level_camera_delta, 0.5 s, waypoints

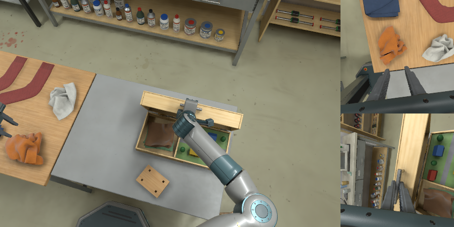R 94 966 455, 16 75 64, -19 66 -73, 12. L -687 980 354, 0 100 0, 25 0 97, 44. Base. Camera 1265, 0 92 40, 100 0 0

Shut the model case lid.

R476537403491499502498 L500500500 B500500500
